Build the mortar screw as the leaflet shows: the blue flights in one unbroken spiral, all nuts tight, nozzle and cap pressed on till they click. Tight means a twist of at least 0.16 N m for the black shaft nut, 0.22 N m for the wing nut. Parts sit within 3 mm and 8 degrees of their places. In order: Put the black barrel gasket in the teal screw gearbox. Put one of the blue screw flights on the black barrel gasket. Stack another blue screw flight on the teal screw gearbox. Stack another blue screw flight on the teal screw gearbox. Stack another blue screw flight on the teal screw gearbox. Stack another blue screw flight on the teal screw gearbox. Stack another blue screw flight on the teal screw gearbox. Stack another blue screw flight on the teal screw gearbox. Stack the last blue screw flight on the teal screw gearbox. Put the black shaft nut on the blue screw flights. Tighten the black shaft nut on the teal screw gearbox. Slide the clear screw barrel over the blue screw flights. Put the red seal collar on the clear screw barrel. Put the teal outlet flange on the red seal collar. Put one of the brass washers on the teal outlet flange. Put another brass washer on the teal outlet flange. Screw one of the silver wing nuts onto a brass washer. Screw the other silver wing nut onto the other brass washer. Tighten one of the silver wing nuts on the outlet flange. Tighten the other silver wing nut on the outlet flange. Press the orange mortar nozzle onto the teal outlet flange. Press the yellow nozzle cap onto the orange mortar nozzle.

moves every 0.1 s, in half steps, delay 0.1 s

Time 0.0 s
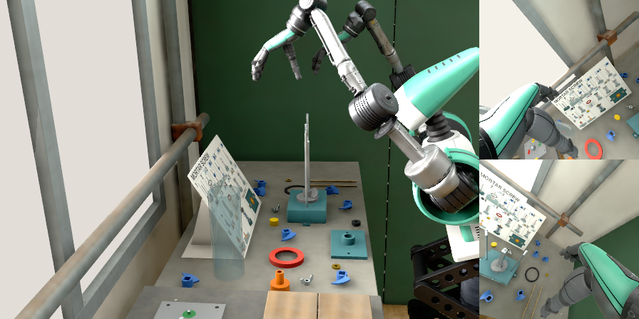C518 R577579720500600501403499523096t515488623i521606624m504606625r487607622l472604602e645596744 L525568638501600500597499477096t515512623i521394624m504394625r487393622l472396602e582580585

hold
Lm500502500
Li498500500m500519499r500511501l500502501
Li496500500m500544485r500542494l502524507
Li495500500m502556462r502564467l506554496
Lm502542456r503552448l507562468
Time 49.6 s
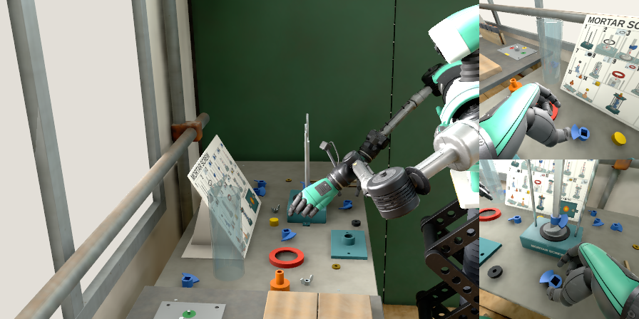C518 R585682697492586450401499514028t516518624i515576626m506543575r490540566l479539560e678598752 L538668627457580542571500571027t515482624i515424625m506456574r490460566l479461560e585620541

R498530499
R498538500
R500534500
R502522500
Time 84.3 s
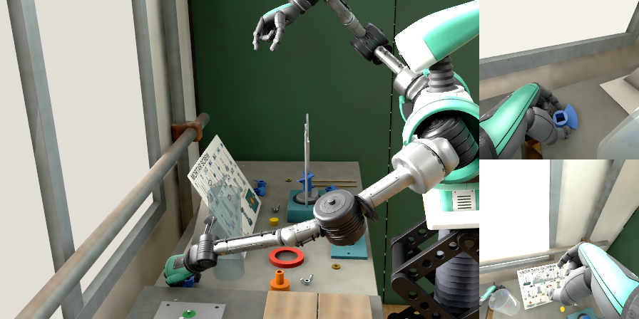C518 R517545646466586462424499565028t515517625i515576626m507544574r490541566l478539559e602554699 L458693575511584553598499481021t515479624i515428625m506457574r490460566l479461559e552625521

Lt500496500i500505500
Lt500496500i500505500
Lt500495500i500505500
Lt500495500i500505500
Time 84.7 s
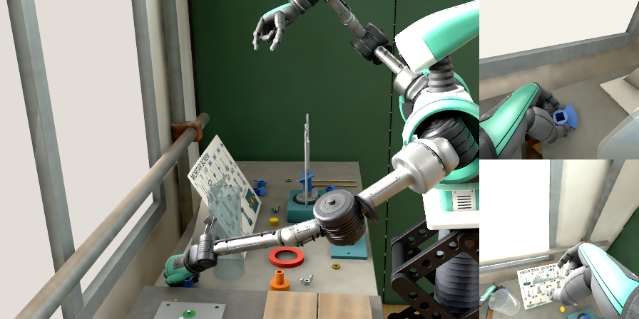C518 R517545646466586462424499565028t515517625i515576626m507544574r490541566l478539559e602554699 L458693575511584553598499481015t515475625i516433626m506457574r490460566l479461559e552625521

Lt500499499i500502499
Lt500494498i500506498m500500499r500500499l500500499
Lt501492498i501508498m500500497r500500497l500500497
Li501507498
L503506493m500500497r500500497l500500497
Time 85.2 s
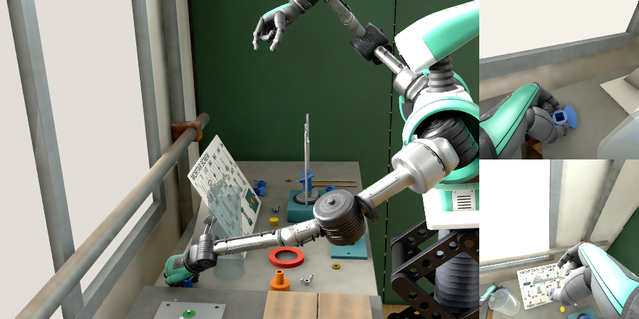C518 R517545646466586462424499565028t515517625i515576626m507544574r490541566l478539559e602554699 L458693575511584553598499480013t515474624i515435625m506456572r490460564l479461557e552625522

Lm500500497r500500497
Lm500500497l500499498
Lm500500497r500500497l500499498
hold
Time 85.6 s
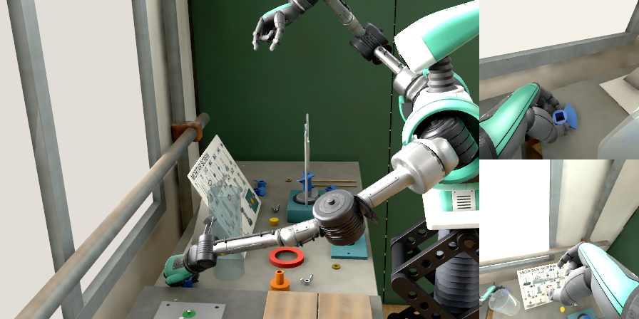C518 R517545646466586462424499565028t515517625i515576626m507544574r490541566l478539559e602554699 L458693575512584553598499480013t515474624i516435625m506456568r490460560l479460554e552625522

L500500498500500500500m500500497r500499498l500499498
hold
hold
Lm500499499r499499499
L500500500500500500500
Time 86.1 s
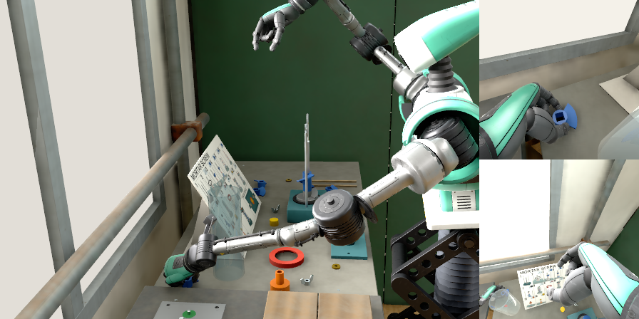C518 R517545645466586462424499565028t515517625i515576626m507544574r490541566l478539559e602554699 L458693575512584553598499479013t515474624i516435625m506456565r490459559l479459552e551625522

hold
hold
hold
L501500498t500495499i500505499
L501502496502498500500t500499500i500501500
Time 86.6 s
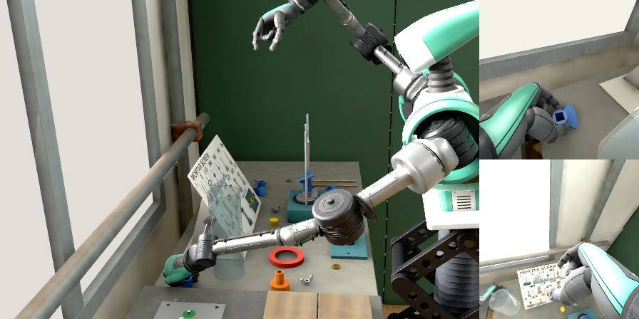C518 R517545645466586462424499565028t515517625i515576626m507544574r490541566l478539559e602554699 L458693575512584553598499479014t515474624i516435625m506455565r490458558l479459552e551625522

L502504491503496497500t500501500i500499500
L502504491503496497500t500501500i500499500
Lt500502500i500498500
Lt500503500i500498500
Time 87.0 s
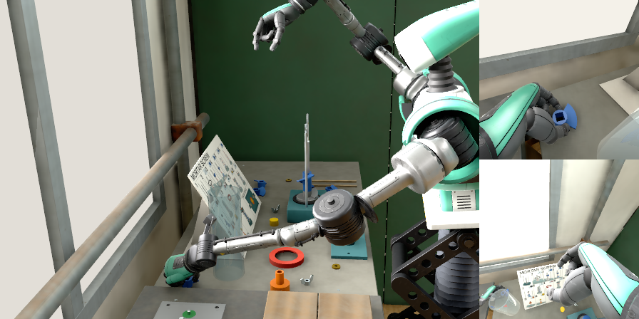C518 R517545646466586462424499565028t515517625i515576626m507544574r490541566l478539559e602554699 L458693575512584554598499480016t515475624i515433625m506455565r490458558l479459552e551625522

Lt500506500i500494500m500500502r500500502l500501502
Lt500507500i500493500m500501505l500502503
Lt500505500i500494500m500500506l500503505
L501506494i500496500m500500506r500500502l500502505
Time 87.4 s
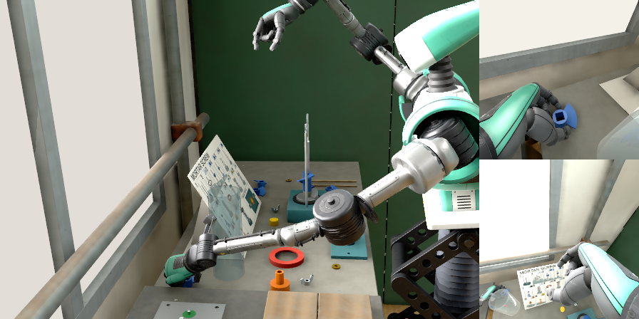C518 R517545646466586462424499565028t515517625i515576626m507544574r490541566l478539559e602554699 L458693575512584553598499480025t515481624i515426625m506456568r490459560l479460554e551625522

Lm500500505r500500502l499501504
Lr500500502l499500505
Lr500500502l499499505
Lr500500502l499499505
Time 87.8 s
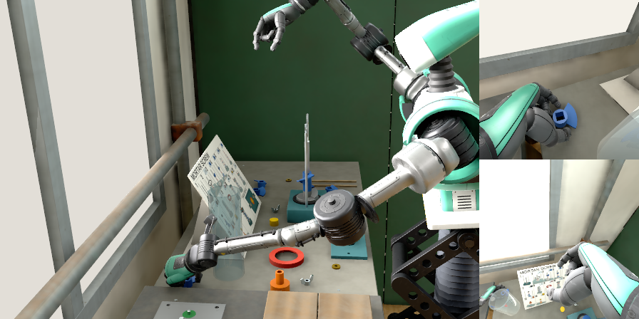C518 R518545646466586462424499565028t515517625i515576626m507544574r490541566l478539559e602554699 L458693575511584553598499481028t515483624i515424625m506456574r490459563l479462560e552625521

L501504494r500500502l499498504
L501502494
L500500492r500501501l499499502
L499504486
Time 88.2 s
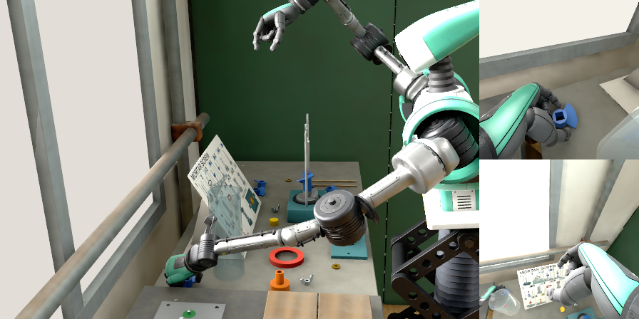C518 R517545646466586461424499565028t515517625i515576626m507544574r490541566l478539559e602554699 L458693575511584553598499481028t515483624i515424625m506456574r490459565l479461563e552625521

L498508482l499499501
L498512482
L498514484t500496500i500503500l500500498
Lt500495500i500505500l500500497
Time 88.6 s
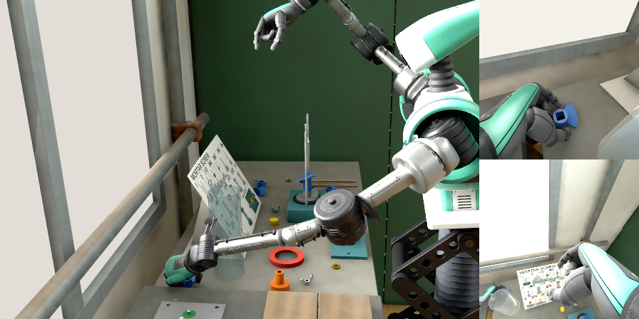C518 R518545646466586461424499565028t515517625i515576626m507544574r490541566l478539559e602554699 L458693575511584553598500481027t515482624i515424625m506456574r490460566l479461562e552626522

Lt500495500
Lt500495500i500505500
Lt500496500i500505500
Lt500496500i500505500
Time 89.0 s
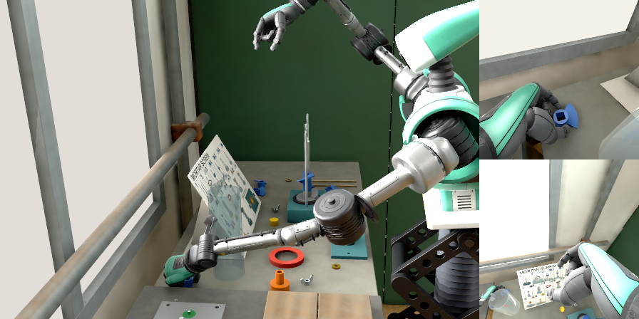C518 R518545646466586461424499565028t515517625i515576626m507544574r490541566l478539559e602554699 L458693575511585552598500480018t515476624i515430625m506456574r490460566l480461559e552625522

Lt500496500i500505500
Lt500495500i500505500
Lt500499500i500501500
Lt500495498i500505498m500500499r500500499l499500499
Lt501493498i501507498m500500497r500500497l500500497
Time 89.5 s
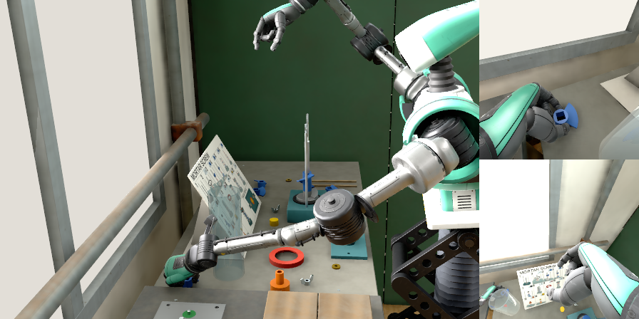C518 R518545646466586461424499565028t515517625i515576626m507544574r490541566l478539559e602554699 L458693575511585552598500480015t515475625i515433626m506456574r490460566l480461559e551625522

Lt501491498i501508498
Lm500500497r500500497l500500498
Lm500500497r500500497l499500498
Lm500500497l499500498
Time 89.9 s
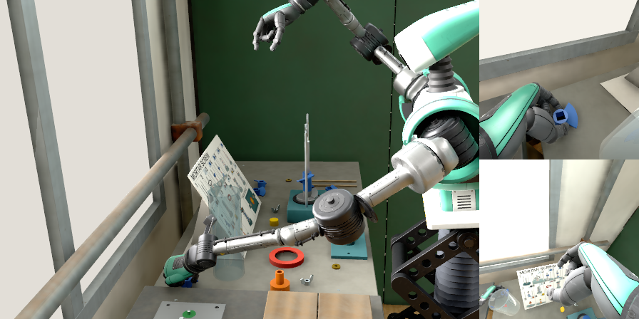C518 R517545646466586461424499565028t515517625i515576626m507544574r490541566l478539559e602554699 L457693575511585552598499479013t515473624i516434625m506456570r491460562l480461556e551625522

L500502498500500500500m500500497r500500497l499500498
hold
L499500496m500500497r499499498l500499498
hold
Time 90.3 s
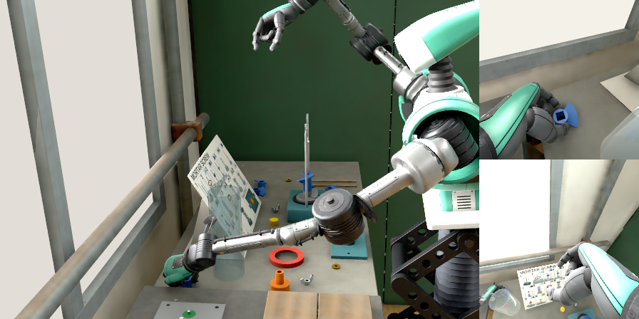C518 R517546645466586462424499565028t515517625i515576626m507544574r490541566l478539559e602554699 L457693575511585551598500478013t515473624i516434625m507456567r491460559l479460553e551625522

L500500500500500500500
hold
Lt500493498m500499499r500498499l499499500
hold
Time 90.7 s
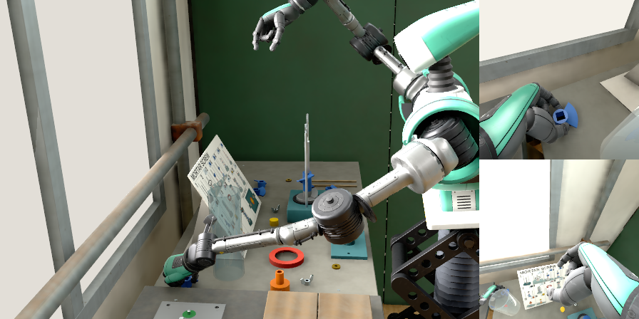C518 R517545645466586462424499565028t515517625i515576626m507544574r490541566l478539559e602554699 L457693575512586550598500478013t515473624i516434625m507456565r490460558l479459552e551625523

L500500500500500500500
hold
hold
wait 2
L501502496504498499500t500496499i500504499
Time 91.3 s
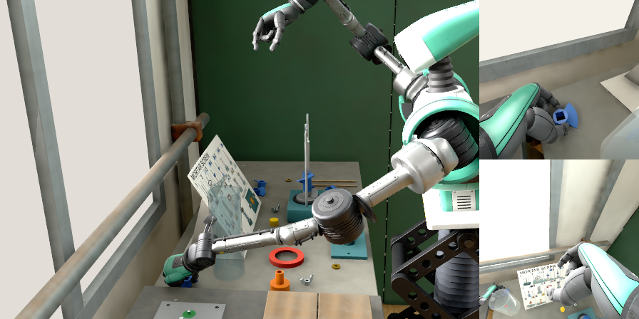C518 R517545645466586462424499565028t515517625i515576626m507544574r490541566l478539559e602554699 L457693575511586550598500478014t515474624i516434625m507455564r490458557l478458552e551625523

L503508487507496496500t501500500i500501500
L504510483509494496500t500501500i500499500
L504512483t500502500i500498500
Lt500502500i500498500
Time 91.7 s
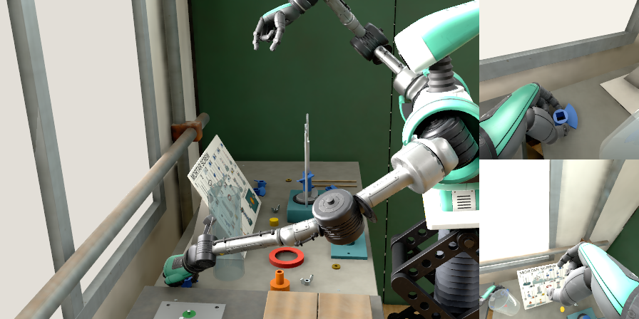C518 R517545646466586461424499565028t515517625i515576626m507544574r490541566l478539559e602554699 L457693575511584553598500480016t515475624i515433625m507455564r490458557l479458552e551626523

Lt500503500i500497500
Lt500506500i500492500m500501504r500501502l499501502
Lt500506500m500501507r500501504l500502506
Lm500501507l500502506
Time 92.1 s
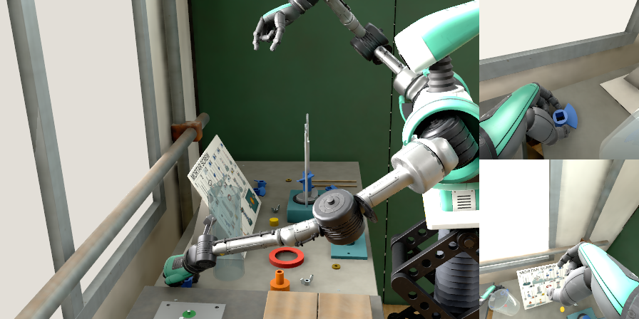C518 R517545646466586461424499565028t515517625i515576626m507544574r490541566l478539559e602554699 L457693575511584553598500479021t515478624i515429625m507455565r490458558l479458552e551626523

Lm500500505l499501505
Lm500500503r500500502l499501505
Lm500500502r500500502l499501505
Ll499501506
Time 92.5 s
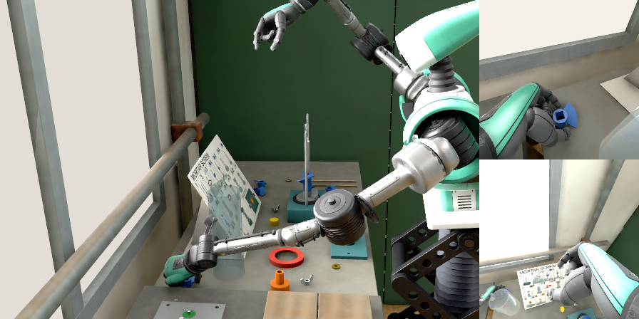C518 R518545646466586461424499565028t515517625i515576626m507544574r490541566l478539559e602554699 L458693575511584553598500480027t515482624i515424625m507456573r490459562l479461558e552626522

Lr500500502l498500505
L501510485l498499504
L501508485m500500501r500501501
L500508482l498499502
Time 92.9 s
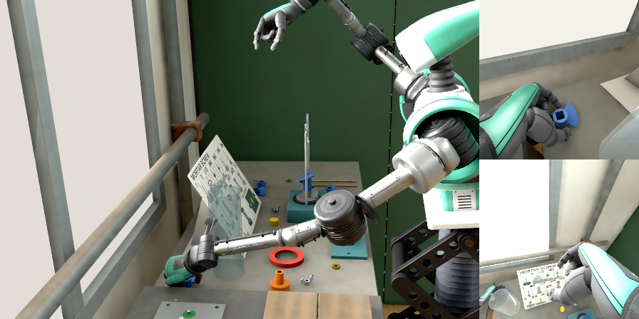C518 R518545646466586461424499565028t515517625i515576626m507544574r490541566l478539559e602554699 L458693575510584553598500481027t515483624i515424625m507456574r490459566l479462562e552626522

L499512478l498499501
L498516476
L497518476
Lt500495500i500505500l500499498
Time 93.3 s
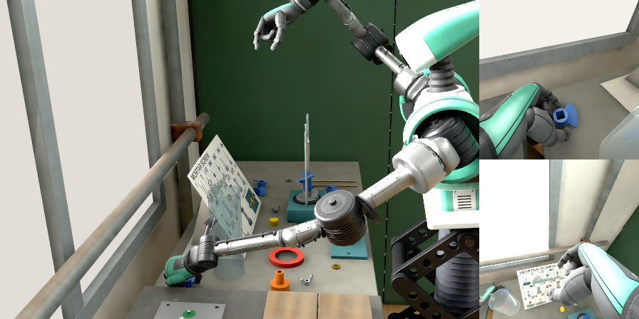C518 R518545646466586461424499565028t515517625i515576626m507544574r490541566l478539559e602554699 L458693574510584553598500480027t515483624i515424625m507456574r490460566l478462562e552626522

L499518478
L499518478i500505500
Lt500496500i500505500
Li500505500l499500501
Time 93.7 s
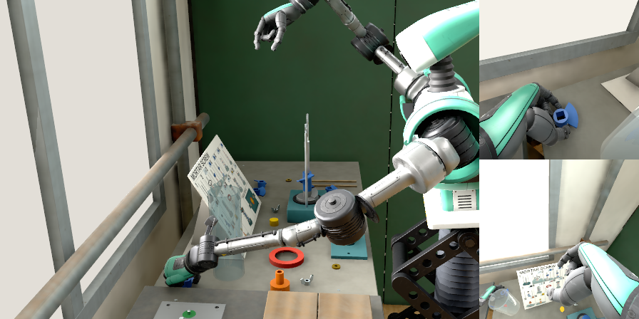C518 R518545646466586461424499565028t515517625i515576626m507544574r490541566l478539559e602554699 L457693574510585552598501480021t515478624i515429625m507456574r491460566l480461559e552626522

Lt500497500i500505500
Lt500497500i500505500
Lt500496500i500503500
Lt500499500
Lt500496499i500506498m500500498r499499499l499499500
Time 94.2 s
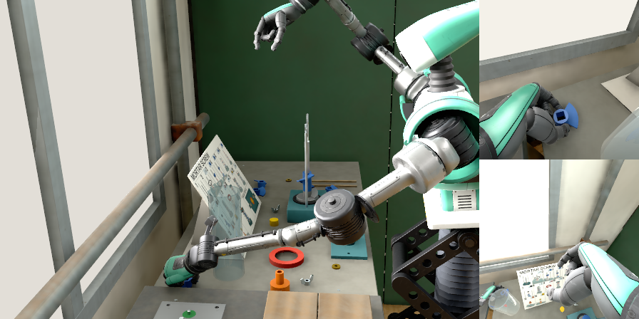C518 R518545646466586461424499565028t515517625i515576626m507544574r490541566l478539559e602554699 L457694575510585552598501480015t515475624i515433626m507456574r491460565l480462559e552626523

Lt501494499i501508498m500500497r499500497l499500498
Lt501492499i501509498m500500497l499500497
Lm500500497r500500497
Lm500500497r500500497l499500498
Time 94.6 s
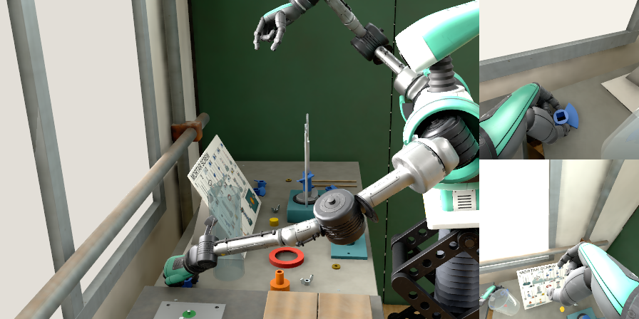C518 R518545646466586461424499565028t515517625i515576626m507544574r490541566l478539559e602554699 L457694575510585552598501480014t515475625i515435625m507456572r490461562l480461556e551626523

Lt500492498m500500497r500500497l499499498
Lm500500497r500499498
hold
L504506481m500500497r499499499l499499499
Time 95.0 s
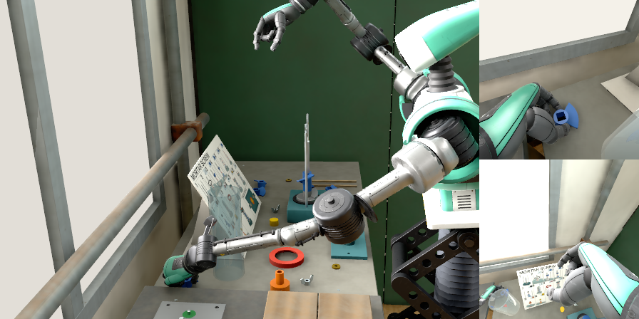C518 R518545646466586461424499565028t515517625i515576626m507544574r490541566l478539559e602554699 L457694574511585552598501479014t515475624i515435625m507456568r491460559l480460553e551626523

L504488491
L503456503
L499418515505498497500m500499498r500499499l499499499
L494386528506502499500
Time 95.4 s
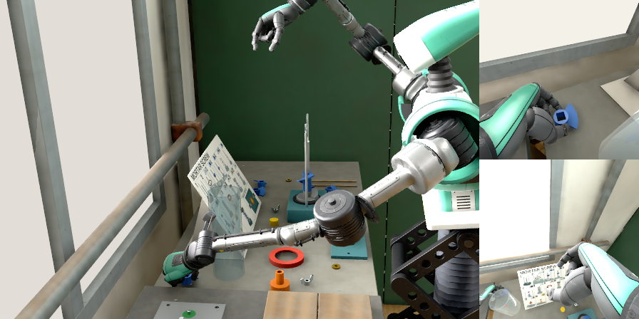C518 R517546645466586461424499565028t515517625i515576626m507544574r490541566l478539559e601554699 L457688574511584553598499481014t515475624i515435626m507456565r490460559l479459553e552624519

L494372534504504499500e485444479
L492368537502504500500r499498499
L492368537500506500500
L494370536500506498500
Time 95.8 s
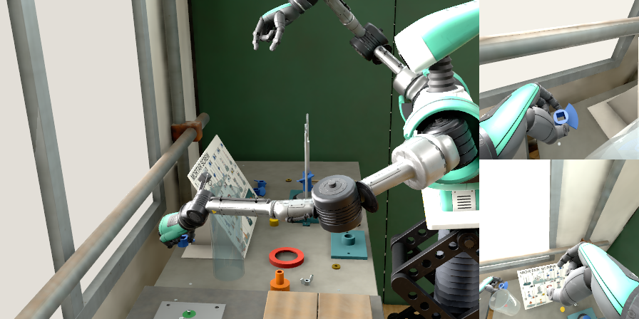C518 R517545645466586461424499565028t515517625i515576626m507544574r490541566l478539559e602554699 L456662582513583554598499478015t515475624i515435626m507455564r490458557l478458552e549614514

L499368541502508500500
L510370545500508500500e486444509
L524374550500508500500e489444505
L539380555500506500500
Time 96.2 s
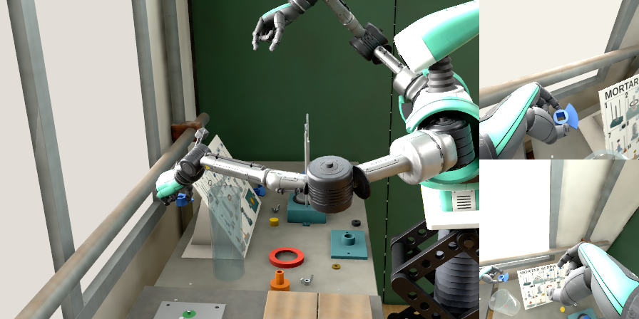C518 R517545645466586462424499565028t515517625i515576626m507544574r490541566l478539559e602554699 L456636590516583553596499473015t515475624i515435626m507455564r490457557l478458552e546603516

L557396561500506500500
L576416562500508500500
L597440564500512498500
L609472565500520498500e511492477
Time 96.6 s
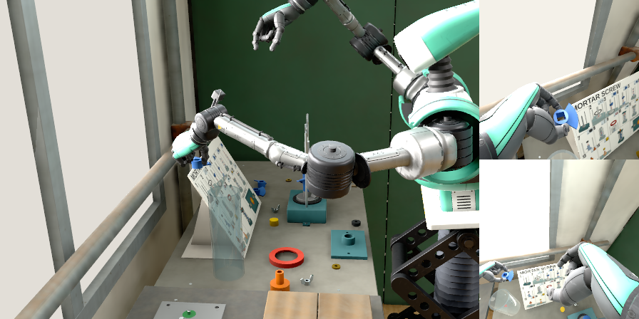C518 R517545645466586462424499565028t515517625i515576626m507544574r490541566l478539559e602554699 L469616603518583552595499469015t515475624i515435626m507455564r490457557l478458552e545595515

L615502562502526500500e510504479
L614532556502536500500e509518484
L608556549501546498500e504530493
L594572542500550498500
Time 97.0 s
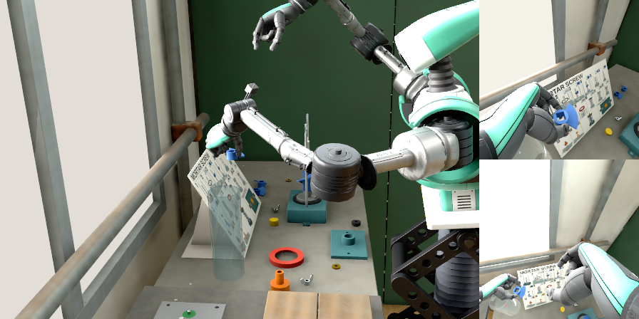C518 R517545645466586462424499565028t515517625i515576626m507544574r490541566l478539559e602554699 L493618614528583548587499450015t515475624i515435626m507455564r490457557l478458552e547595510

L576576534500550498500
L557568526502544500500
L541558517502536500500
L527538508502524500500
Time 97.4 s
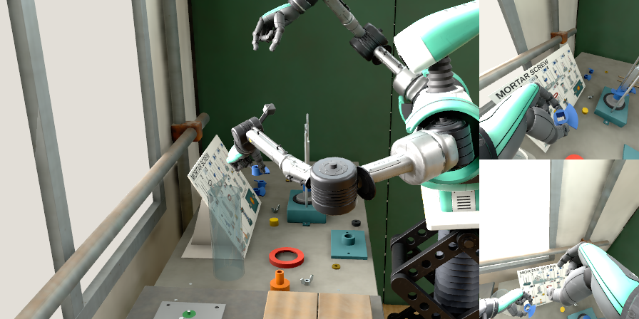C518 R517546645466586462424499565028t515517625i515576626m507544574r490541566l478539559e602554699 L509632620543583536566499425015t515475624i515435626m507455564r490457557l478458552e547603512

L513518503
hold
hold
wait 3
L500500498
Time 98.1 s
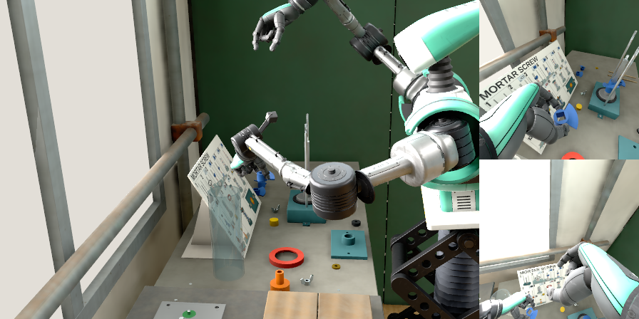C518 R517545645466586462424499565028t515517625i515576626m507544574r490541566l478539559e602554699 L511636621546582533560499420015t515475624i515435626m507455564r490457557l478458552e547606514

hold
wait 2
B500498500
B501491500
B503480500
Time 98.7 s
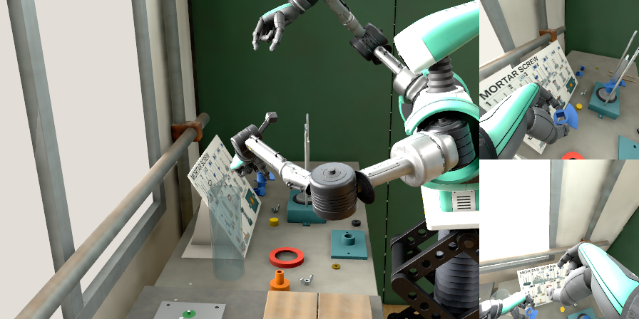C518 R517545646466586462424499565028t515517625i515576626m507544574r490541566l478539559e602554700 L511636621546582534560499420015t515475624i515435626m507455564r490457557l478458552e547606515

Lt502492499 B504469500
B505459500
L502500510 B506450500
B508443500
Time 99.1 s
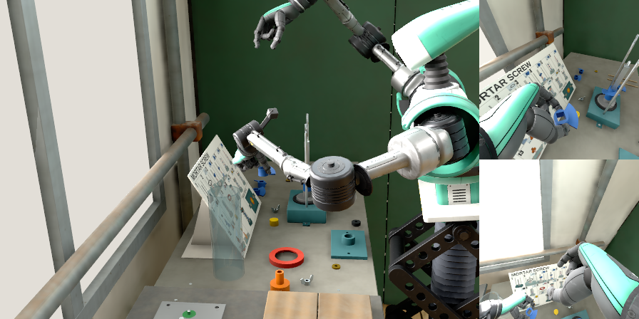C518 R519545662466586462424499565028t515517625i515576626m507544574r490541566l478539559e604554716 L513636637546582533560499420015t516475625i515435626m507455564r490457557l478458552e549606531

B508438500
B508434500
B508432500
B509432500
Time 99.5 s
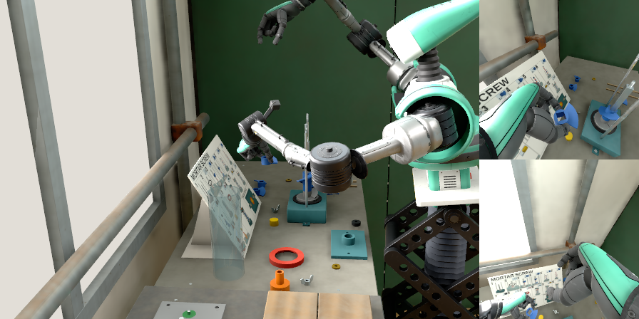C518 R521546685466586462424499565028t515517625i515576626m507544574r490541566l478539559e606554735 L515636661546582533560499420015t516475625i515435626m507455564r490457557l478458552e551606550

B509434500
B508437500
B507443500
B506450500
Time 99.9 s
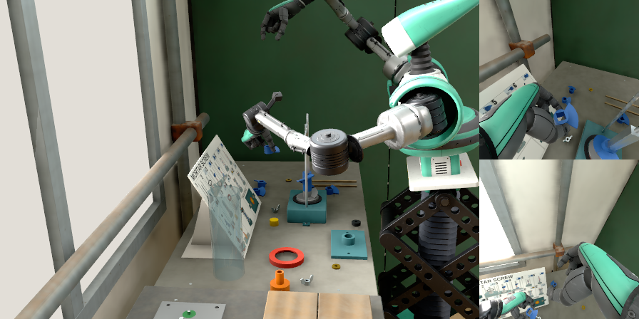C518 R524546713466586461424499565028t515517625i515576626m507544574r490541566l478539559e609554763 L518636688546583533560499420015t516475625i515435626m507455564r490457557l478458552e554606578

L501498496500500500500 B506459500
B504469500
B503480500
B501491500
